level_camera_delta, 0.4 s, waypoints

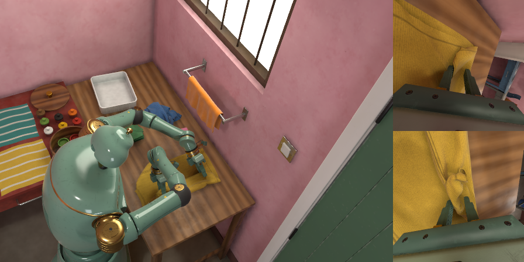R 23 1639 949, 18 93 -33, 46 -37 -81, 27. L 228 1644 1065, 48 75 -46, 36 -64 -68, 27. Base. Camera 1672, 9 77 63, 99 -12 0

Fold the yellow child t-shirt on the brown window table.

R500496501501500500500 L498498503500500500501
